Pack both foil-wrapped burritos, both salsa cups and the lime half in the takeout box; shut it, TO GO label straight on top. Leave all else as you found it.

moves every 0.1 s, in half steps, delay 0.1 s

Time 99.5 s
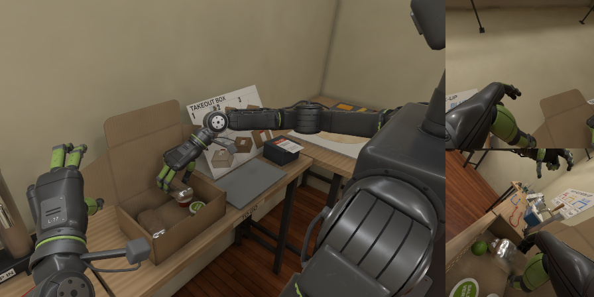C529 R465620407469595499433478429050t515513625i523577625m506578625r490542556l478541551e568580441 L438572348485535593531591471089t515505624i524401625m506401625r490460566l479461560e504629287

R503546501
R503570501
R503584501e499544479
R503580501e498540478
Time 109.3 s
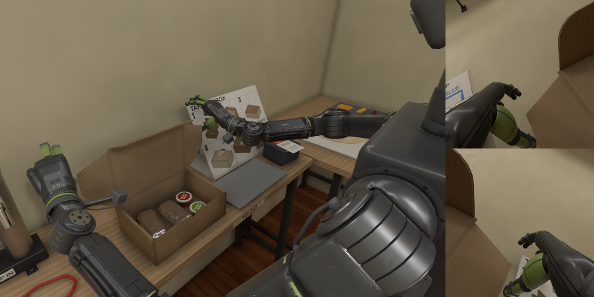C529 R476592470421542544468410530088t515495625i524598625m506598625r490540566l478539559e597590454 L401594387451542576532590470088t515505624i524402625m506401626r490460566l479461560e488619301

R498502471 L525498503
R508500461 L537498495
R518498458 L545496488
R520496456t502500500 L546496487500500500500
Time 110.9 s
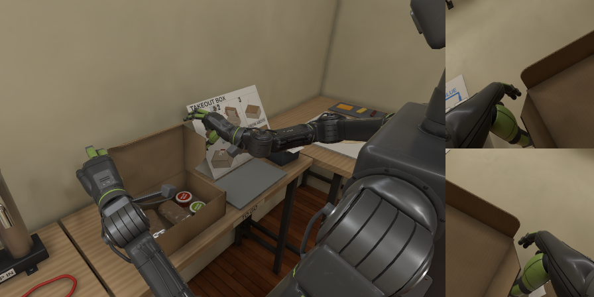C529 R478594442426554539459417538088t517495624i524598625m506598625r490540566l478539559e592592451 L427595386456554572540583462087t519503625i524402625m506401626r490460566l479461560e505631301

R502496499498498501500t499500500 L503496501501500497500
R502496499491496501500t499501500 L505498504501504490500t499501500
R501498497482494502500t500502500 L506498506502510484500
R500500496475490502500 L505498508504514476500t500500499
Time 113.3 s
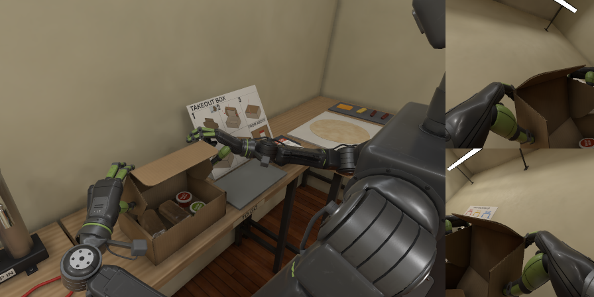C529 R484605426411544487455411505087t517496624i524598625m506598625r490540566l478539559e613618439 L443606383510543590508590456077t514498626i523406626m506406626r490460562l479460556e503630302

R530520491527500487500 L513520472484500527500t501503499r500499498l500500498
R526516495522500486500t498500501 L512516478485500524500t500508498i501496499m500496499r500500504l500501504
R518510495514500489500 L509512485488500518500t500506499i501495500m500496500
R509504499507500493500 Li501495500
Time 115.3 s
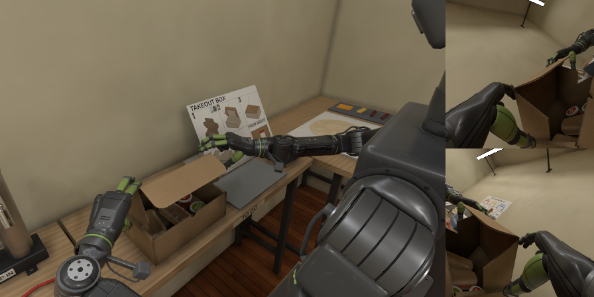C529 R495607427416554497446416489087t515496625i524598625m506598625r490540566l478539559e622604450 L445612376500555583489583445088t515505624i524401626m506402625r490460566l479461560e503630296

R558478479480516506500e549512488 Li501502500
R555480460474520507500 L502498496
R544484439474522507500 L501500497499500503500
R530490421475522509500
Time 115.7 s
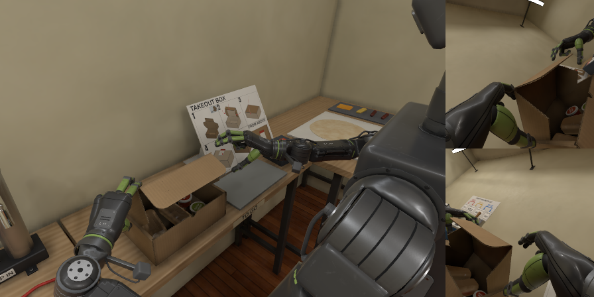C529 R507603419413550500450414512087t515496625i524598625m506598625r490540566l478539559e631610445 L445612376500556583488582445088t515505624i524402625m506402625r490460566l479461560e503630296

R512496407475522509500e465582430 L501500497499500503500
R494500399475522506500e442588414 L502500496
R477502398479518504500e427578404 L503500498499500503500
R463502405485512503500e419560407
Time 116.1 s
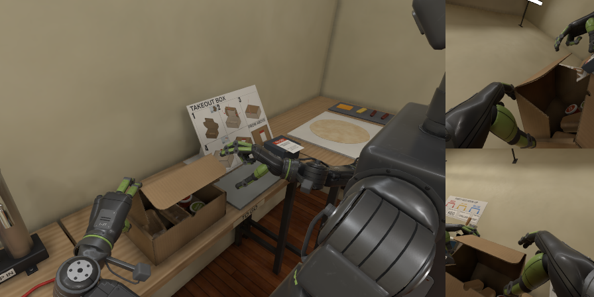C529 R506603398411546505459416535087t515496625i524598625m506598625r490540566l478539559e620628426 L445612375499556583487582444088t515505624i524402625m506402625r490460566l479461560e503630295

R447504413e415540419 L503500498498500501500
R435506421496500498500e414524429
R432508427e418512436 L503500498
R436512434499500498500e432504442 L505500497i500501501
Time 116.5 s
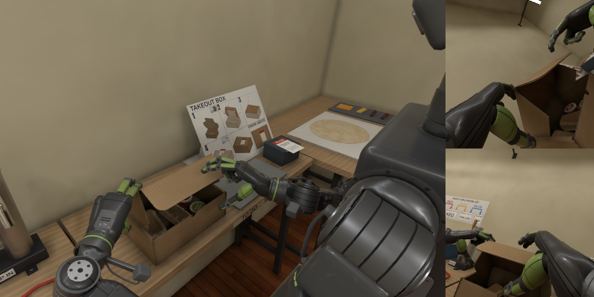C529 R491605380412547505459418539087t515496625i524598625m506598625r490540566l478539559e601635410 L445613375498557582487581443088t515505624i524402625m506402625r490460566l479461560e503630295

R451526453496500498500 L507500496499500503500
R467538474495500496500 L508502495
R483544492493500493500 L510504494499502503500
R492542505492498491500 L512504492499502503500i500503500
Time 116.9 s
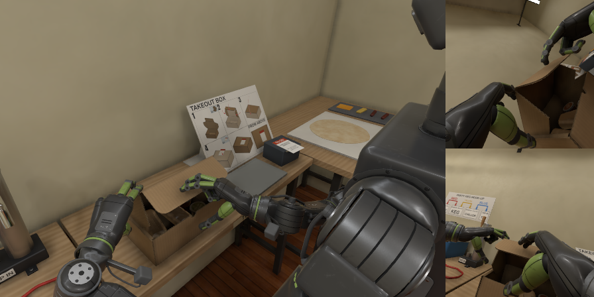C529 R483613373413550504456421542087t515496625i524598625m506598625r490540566l478539559e596635402 L446614374498558582486581443088t515505624i524401626m506402625r490460566l479461560e504630294

R490542511489498490500 L512506490498500504500
R490542514488500489500e498498504 L514506489496500505500
R491532513491500489500 L511506488
R492522510495500492500 L509506492498502504500i500500499
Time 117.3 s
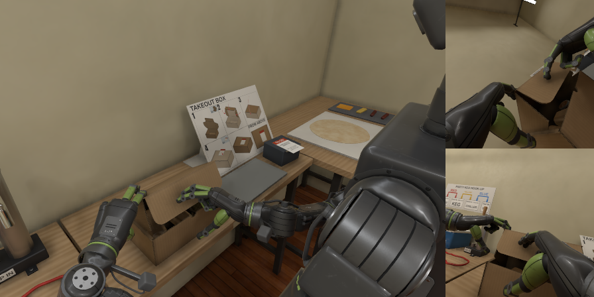C529 R481621375417556499450427547088t515496625i524598625m507599625r490540566l478539559e596635402 L448616371497559581484579441087t515505624i524403626m506402625r490460566l479461560e506631291

R495512508 L507502496i500499500
Rm499499501
R499500503499500498500
hold
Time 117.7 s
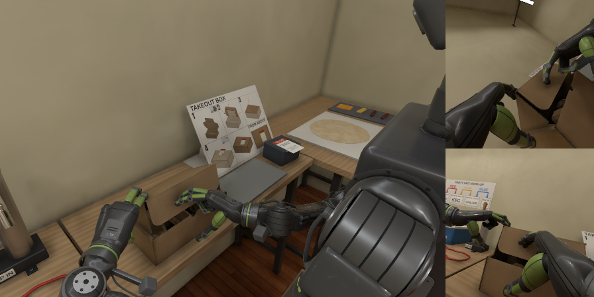C529 R480623375418558498449429548087t515496625i524598625m507598625r490540566l478539559e596635402 L449616370497560580482579441088t515505624i523402625m506402625r490460566l479461560e507631291

hold
Rm498501500
hold
L502498503
hold
Rm499501500
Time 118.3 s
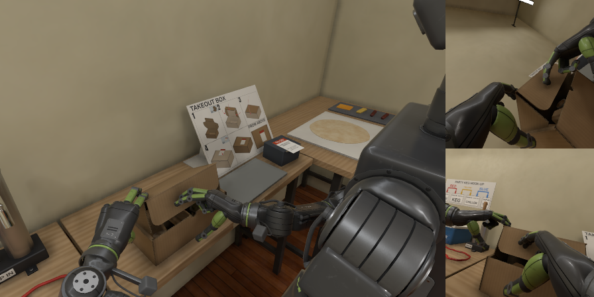C529 R480623375418558498449429548087t515496625i524598625m506598625r490540566l478539559e596635402 L449616371497560580482579441088t515505624i524402625m506402625r490460566l479461560e507631291

L501498502
Rm499502500
hold
R501502502 L504502500498500501500
R502510499 L507508496498500504500
R504518495 L511514491494500506500
R505520492 L514520489493502507500
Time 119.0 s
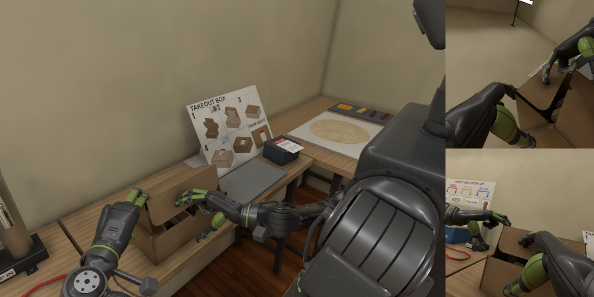C529 R480625375418558499449429548087t515496625i524598625m506598625r490540566l478539559e597636402 L449618370495561579481578440088t515505624i523401625m506402625r490460566l479461560e508631290

R505524490m499502500 L513524487494502506500
R509524487 L512524490496502505500
R509516492 L509526492495502508500
R505506497 L506530494494504509500i502504501
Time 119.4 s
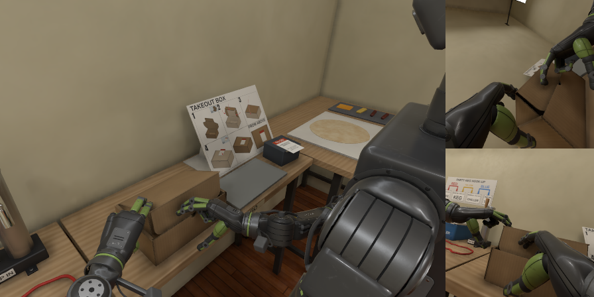C529 R481630373419558498448429548087t515496625i524598625m505597625r490540566l478539559e599637399 L451623367494563577477574437089t515505624i522399625m506402625r490460566l479461560e510632287

R508498497m500504500 L505532497493504507500
R517492496e507502503 L502532499493502507500i502506501
R530488495m501504500e516504506 L500532500494502506500
R543486496m501500500e526504507 L501530502494502506500i501505501
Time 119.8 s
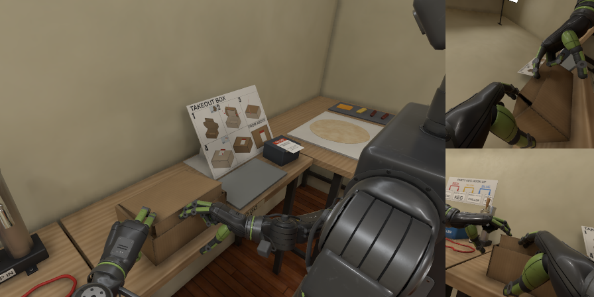C529 R484630372419558499449429548088t515496625i524598625m505600625r490540566l478539559e601637400 L452630366492566574472570434088t515505624i525401625m506402625r490460566l479461560e511632287

R549486506m501498500e536504512 L501526502i500504501
R551488524e544500524 L500520500498500504500
R547490529m500498500e542498528 L500514500497500502500
R535492525e533498522 L499506503i499503500
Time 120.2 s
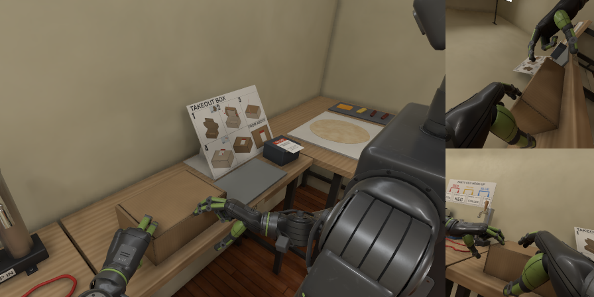C529 R495628375419558498449429548088t515496625i524598625m506599625r490540566l478539559e611638404 L451636366490568573469568433088t515505624i525402625m506402625r490460566l479461560e512633287

R522496516e520498513 L498488501
L498464497
R503498501 L498460497i499500500
L500476500i499498500
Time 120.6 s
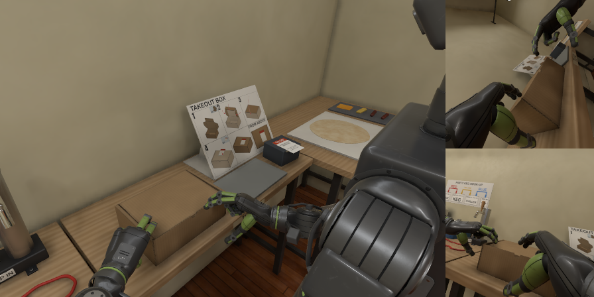C529 R498627377419558498449429548087t515496625i524598625m506598625r490540566l478539559e613637406 L451632366490568572469567433086t515505624i524405625m506402625r490460566l479461560e510632286

Li500497500
Li500498500
L503498501
hold
R505498504t500505500i500494500m500494500 L502496499t500494500i500506500m500506500
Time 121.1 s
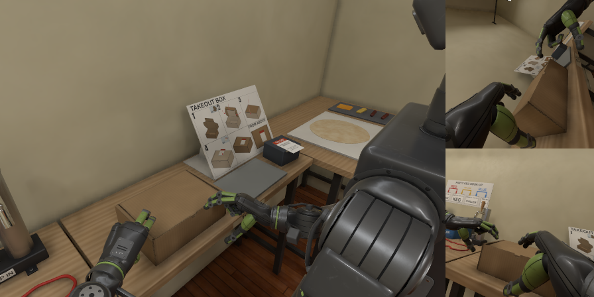C529 R498627377419558498449429548087t515496625i524598625m506598625r490540566l478539559e613637406 L451631366490568572469567433088t515505624i524402625m506402625r490460566l479461560e510631286

R520498520503506501500t500511500i500487500m500488500 L499484498t500488500i500512500m500512500
R540500541508510502500m500488500 L498472497i500512500m500512500
R559502559512514504500t500510500i500488500m500488500e561490528 L496466498t500489500i500512500m500512500
R571500573515516505500t500510500i500488500m500488500e573484536 L496462500497500499500t500489500i500512500m500512500
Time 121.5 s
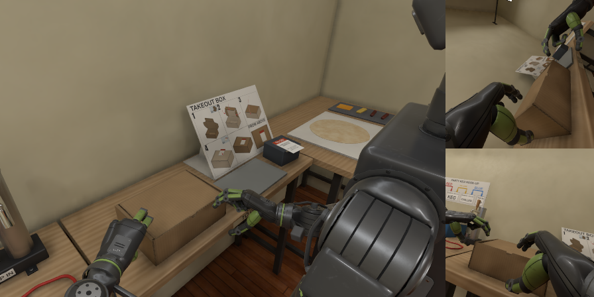C529 R506627386418557507453426548063t515506625i524584625m506586625r490540566l478539559e622636410 L450626365490568572469567433063t515493625i524415625m506415625r490460566l479461560e508630285

R577500579517518504500t500510500i500488500m500488500e579478535 L493460504492500498500t500489500i500512500m500512500
R576502577516518502500t500509500i500489500m500488500e577474531 L490460511489500498500t500490500i500512500m500512500
R573502577514518503500t500509500i500495500m500495500e576468530 L488462515488500496500t500491500i500512500m500512500
R574502578515518505500t500505500i500499500m500498500e574462531 L487466520487500494500t500491500i500512500m500512500
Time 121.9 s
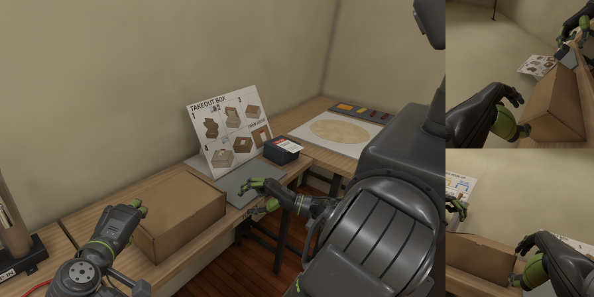C529 R523628404419553524460420545038t515518625i524571625m506572625r490540566l478539559e639630417 L447618367492574567471562428035t515480625i524430626m506430625r490460566l479461560e500626285

R574502578517518504500t500503499i500497499m500497499e572456530 L486468526485498495500t500490500i500506500m500505500
R574504578517518504500t500504500i500498500m500497500e566452529 L487470528483498496500t500490500i500505500m500505500
R574502578515518505500t500503499m500498499e561450528 L490478525482500495500t501493498i499505499m500504499l500500499
R574504578516520502500t500508499i500498500m500498499r500500498l501501498e555448526 L492486522482500495500t500496500i500502500m500503500l501500500
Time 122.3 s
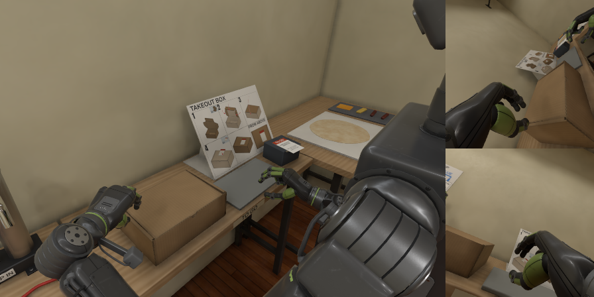C529 R539629422422547541468414539031t515523624i524569625m506569625r490540566l478539559e654620424 L444613372495582557473554420016t515469624i524439626m506438625r490460566l479461560e491620289

R574502578516520502500t500502500i500499500m500499500r500501500l501500500e548446524 L493488519482498495500t501492498i499504499m500504499l500500499
R573502577517518504500t500505499i500498499m500497500r500500499l500500499e543446522 L493488519482498495500t501485495i499507497m500507497r500500497l500500497
R573504577517518504500t500498501i500501500m500501501r500500501l500500501e535448521 L493490519484500494500t500501500i500499500m500499500r500500501l500500501
R574504578517520504500l500500501e529450519 L493490519485500495500t499506502r500500501l500500501
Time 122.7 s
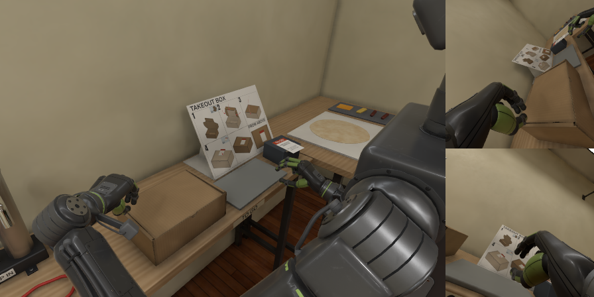C529 R556629440428539557475409532025t515527624i524568625m506567625r490540565l479539559e665607429 L442611376499589545476544413000t516458621i523444623m506443623r490460564l478461558e484614293

R571504578515520505500r500500501 L495492518485498495500
R571504578514518503500 L495492515488498496500
R570506579516518502500 L496494512489500498500
R569508582516518502500 L497494509492500498500l501500500
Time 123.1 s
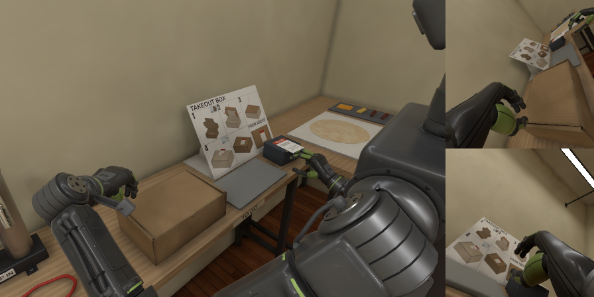C529 R572630458435530570481405524029t515525625i524569625m506569625r490540566l479539560e669597433 L441610379501593536478535409014t515468625i523439625m506439625r490460566l478461560e480609297

R565510587511514502500
R560512585506508501500
R547510570 L502498499500500500500
R531506549
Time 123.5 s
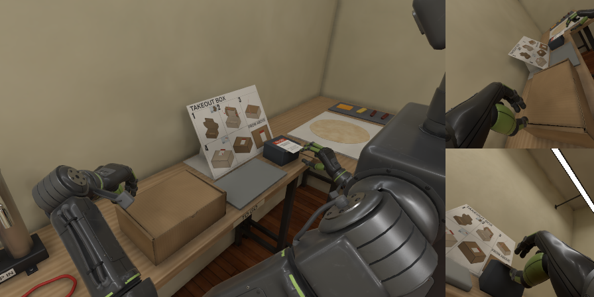C529 R585633476439526575484403520029t515524625i524569625m506569625r490540566l479539560e671590435 L441609380501594534478534408014t515468625i523439625m506439625r490460566l479461560e479608298

R516504525
R503500505
hold
hold
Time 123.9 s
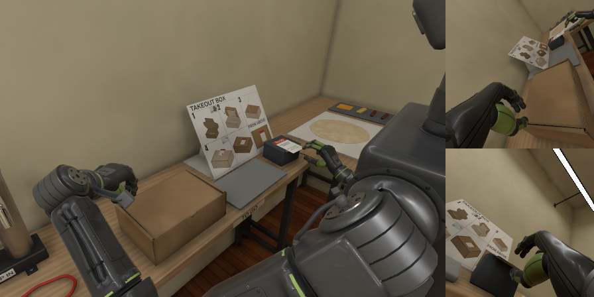C529 R587633480440526575484403520029t515524625i524569625m506569625r490540566l479539560e671589436 L441609380501594534478534408014t515468625i523439625m506439625r490460566l479461560e479608298

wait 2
L501498497
R498500497 L500500496
hold
L501498497
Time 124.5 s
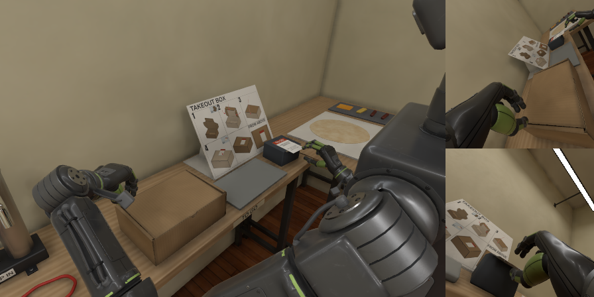C529 R586633479440526575484403520029t515524625i524569625m506569625r490540566l479539560e671590436 L441610380501594534478534408014t515468625i523439625m506439625r490460566l479461560e479608298

hold
hold
R495500510t500507500i500496500m500495500 Lt500494500i500504500m500504500
R488504522
R481504529i500496500m500495500 Lt500494500i500505500m500504500
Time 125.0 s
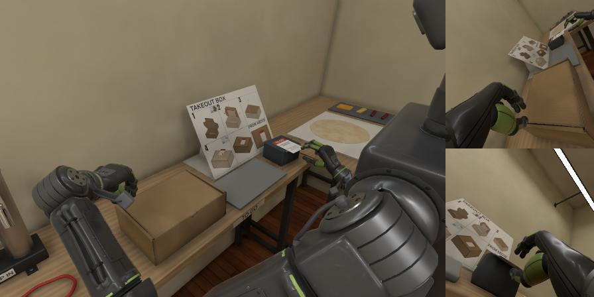C529 R585634482440526575484403520022t515529625i524566625m506566625r490540566l479539560e670591436 L441610380501594534478534408008t515464625i523442625m506441625r490460566l479461560e479608298

R476500532t500504499i500496500m500495500 Lt500494500i500505500m500504500
R478498528t500502500i500496500 Lt500495500i500505500m500504500
R486498519t500501499i500501500m500500499 Lt500495500i500505500m500504500
R493498507t500506499i500499500m500498499r500500499l500500499 Li500504500m500505500
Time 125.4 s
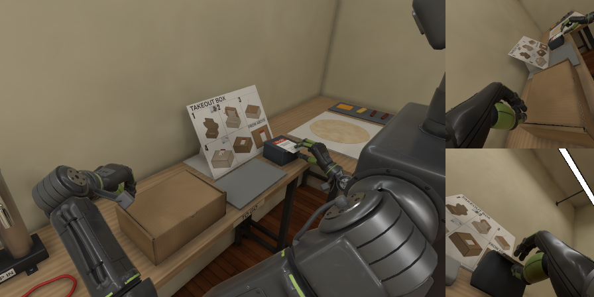C529 R580635488440526575484403520014t515533624i524562625m506561625r490540566l479539560e668595436 L441610380501594534478534408000t515458625i524447626m506446625r490460566l479461560e479608298

Rt499500500i500501500m501500500r499500500l501500500 Lt500496498i500502499m500501499
Rt500505499i500497500m500497500r500500499l500500499 Lt501489496i499505498m500504498r500500498l500500498
Rt501509497i499494498m500495498r500500497l500500498 Lt501488496i499506498m500504498r500500497l501500497
R502498499t500503500i500496500m500496500r500500501l500500501 Lt500495499i499503500m500501500
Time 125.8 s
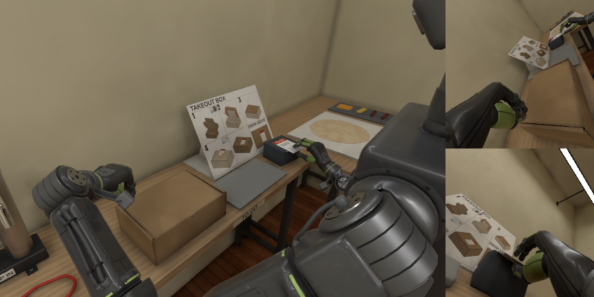C529 R580635488440526575484403520007t516538623i523561625m506559624r490540565l479539559e667595436 L441610380501594534478534408000t515456624i524448625m506448625r490460564l479461558e479608298

Ri500497501m500497501l500500501 Lm500501500r500500497l501500497
Rm500498501r500500502 Lt500497499i499502499r500500497
Rt500501501i500496500m500496500 Lr500499498l500499499
Ri500494500m500495500 Lt501497499r500499500
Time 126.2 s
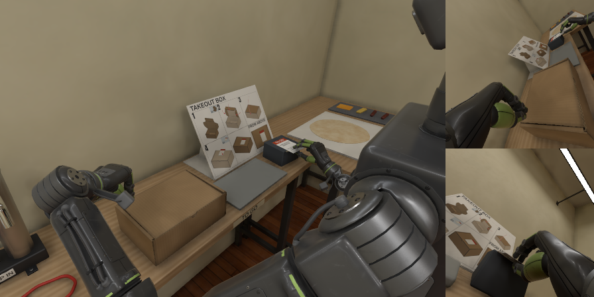C529 R580635489440526575484403520003t515538624i524558626m507555625r490540566l478539560e667595436 L441610380501594534478534408000t514457625i523450625m506448625r490460561l479460555e479608298

Rt500503501i500494500 Lr500499501l500500501
Rt500504500i500495500m500501500
Rt500507497i499497498m499497498r500500499 Lr500500501
Rt501515494i498494496m499493496r500500497l501500497 Ll500500501
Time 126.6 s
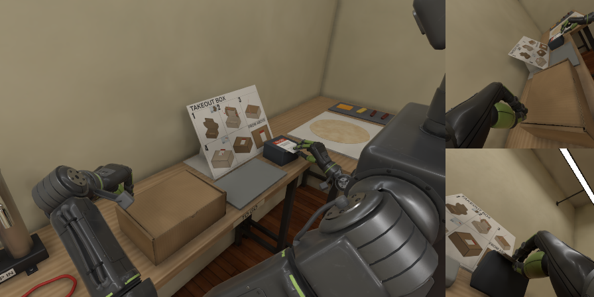C529 R580635488440526575484403520000t515540625i524554626m507554625r490540566l479539560e667595436 L441610380501594534478534408000t514458625i523451625m506448625r490459562l479460556e479608298

Rt502520491i497490495m499489495
R502496499m499490495r500500497 Lt500496499
R501484497m499490495r500500497l501500497 L503498501i501499500
R500468496 L502498503t500496498
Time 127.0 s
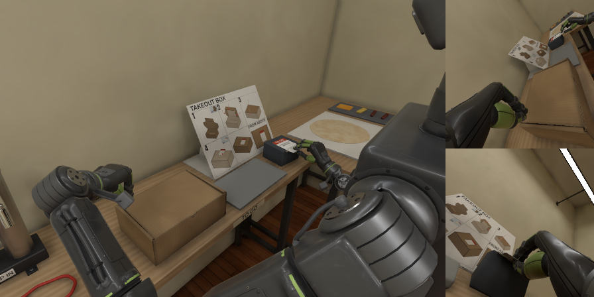C529 R580633489440526576484403520000t515542624i523553625m506553625r490540562l479539556e668594437 L441610380502594534478534408000t514458625i523451625m506448625r490459563l478460557e479608298

R486448483r500500497 L503498505
R471432469r500500497l500500498 L503498505r500500501
R452428455500498500500l500500498 L503498505i500499500
R439432446 L502498506r500500499
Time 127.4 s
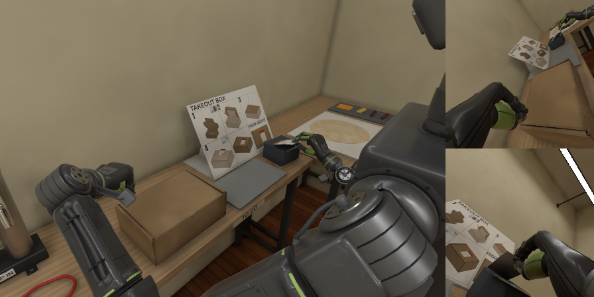C529 R573621483440526575484404521000t515542623i523553625m506552625r490540559l479539553e669589438 L441610382501594534478534408000t514458624i524451625m506448625r490459563l478460557e479608299

R429446438500496500500r500501498l500501498e481526503 L502498506t501495499r500500499
R423462433e470550498 L502498506m500501500l501500499
R421476429501496502500 L503498505r500500499
R420488428501496502500t502517493r499501499l500501499 L503498505
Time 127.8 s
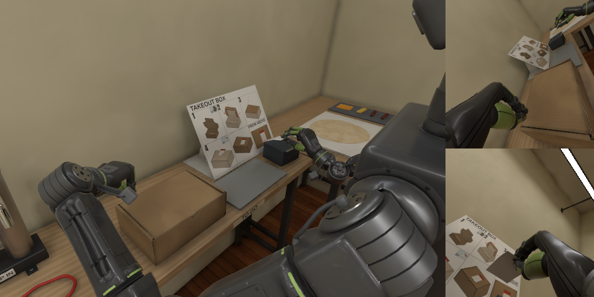C529 R556612469438526574483404520000t515542623i523553625m506552625r491541557l479540552e663599437 L441610383502594534478534408000t514458625i524452625m506448625r490459562l479460556e479608300

R419494429502496499500 L503498505t501496498
R419498429502496499500 L502498506i501498500r500500501l500500501
R420498428500496500500r500502499l500501500e424572475 L502498506
R420498428500496500500e419564474 L503498505
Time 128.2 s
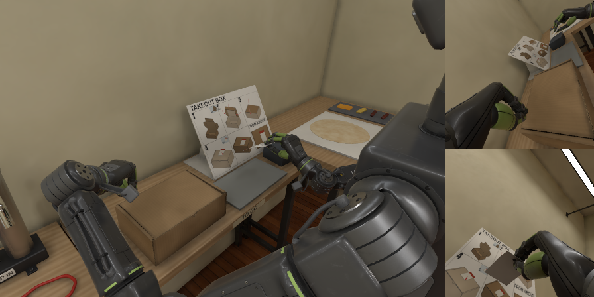C529 R538611453436526573483403520000t515542623i523553625m506552625r490542556l478541551e648617431 L442610385502594534478534408000t514459624i524452625m506448625r490460563l479460557e479608302

R419498429500496500500e415560467 L504498507t500495499i500499500m500501499r500500499l500500499
R419498429500496500500e414552463 L504498507
R420498430500496500500e413544461 L503498505r500499499
R420498430500496500500e412536459 L504498507i501498500
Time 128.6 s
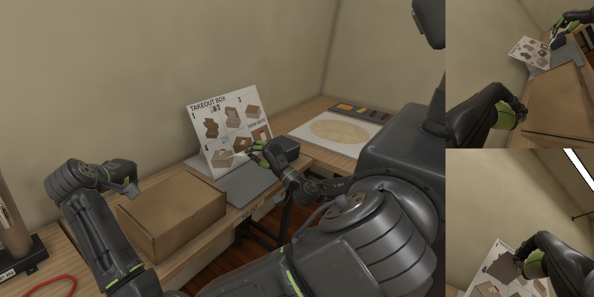C529 R519611437435526571482403519000t515542623i523553625m506552625r490543556l478542551e628629423 L442610386501594534478534408000t514459625i524452625m506449625r490459562l479460556e479608303

R419500429500496500500e411528455 L504498507t501496498
R421498429498496501500e413520454 L504498507
R422498431498496501500 L504498507
R420498430500496500500 L505496508t500495499i500498500
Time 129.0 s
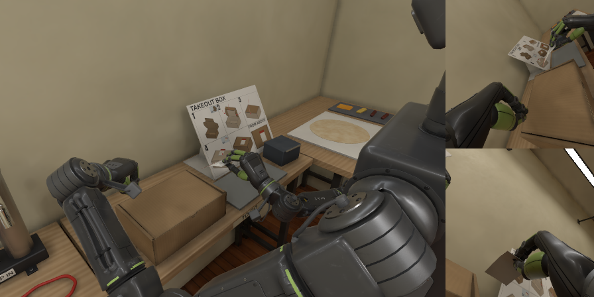C529 R500611421433526570482403519000t515542623i523553625m506552625r490543556l478542551e608635412 L442610388502594534478534408000t514459624i524452625m506449625r490459562l479460556e479608304

R420498430500496500500 L505496508t500495499
R421498429500496500500 L505498508r500500499
R422498431500496500500e413480465 L503498508
R423498433500496500500t501516493m499490495e407464484 L504498507
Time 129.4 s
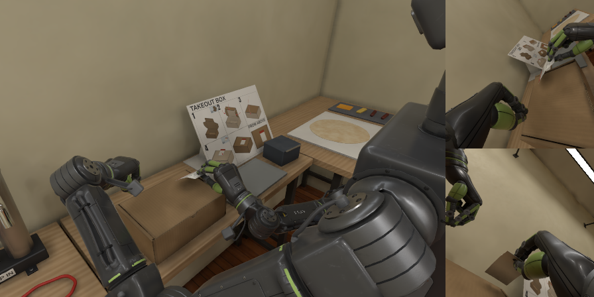C529 R482611405431526568482403518000t515542623i523553625m506552625r490543556l478542551e589633402 L443610390501594534478534408000t514459624i523452625m506449625r490459561l479460556e479608305

R437498446e418462491 L504498507
R457498463e442470492 L504498507
R480498480e472482497
R497496492498498501500 L506496501
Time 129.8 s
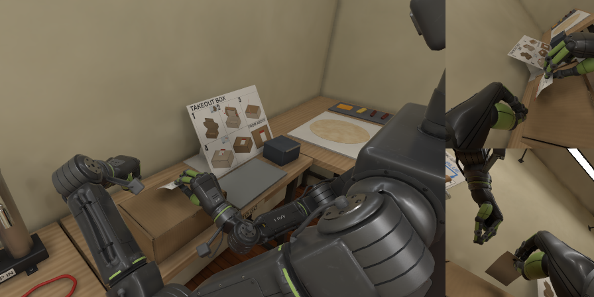C529 R471611396431526568481403517000t514542623i523553625m505552625r490543556l478542551e576626400 L443610391501594534478534408000t514459624i523452625m506449625r490459561l479460556e479608306

hold
hold
L503498501i501498500
Li501498500
R504498502
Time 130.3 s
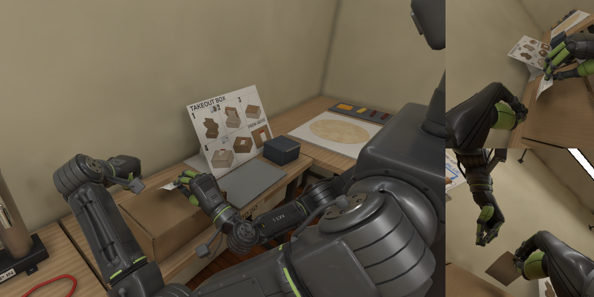C529 R471611396430526567482403518000t514542623i523553625m505552625r490543556l478542551e576626400 L443610391501594534478534408000t514459624i524452625m506449625r490459561l479460556e479608306

R505498504 L504496502t500496498
Lr500500501
hold
Lt501495499
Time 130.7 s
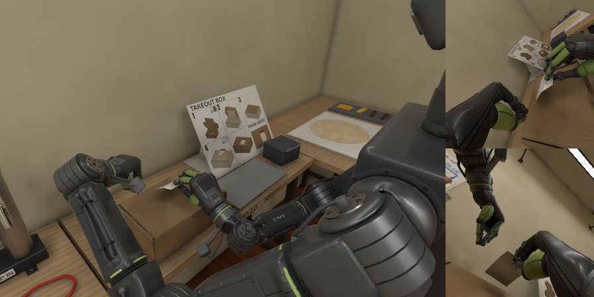C529 R471611396430526567482403518000t514542623i523553625m505552625r490543556l478542551e576626400 L443610391501594534478534408000t514459624i524452625m506449625r490459562l479460556e479608306

Lr500500499
R500506500497498495500 L509500506l500500499
R497520502491494489500e497494514 L520504520
R497532502486492485500t500516493e495490522 L530510535t500496499
R500538500484494482500e496492519 L537516547r500500501l501500501
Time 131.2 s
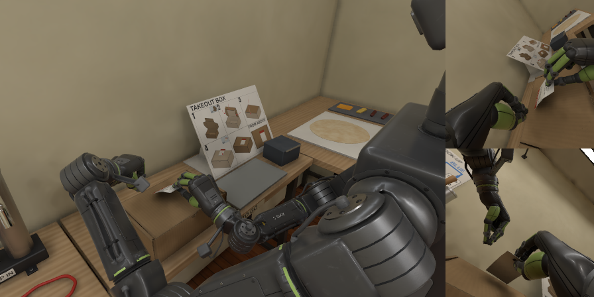C529 R470616396430535563474406523000t514542623i523553625m505552625r490543556l478542551e576626403 L446612395501594534478534408000t514458624i524452625m506448625r490459561l478460555e480610308

R505538497483496480500e495492515 L541518550
R509532492488498484500e494492513 L540520543
R508522495492500491500e492490510 L534520535
R507514496494500494500e493492507 L528522529
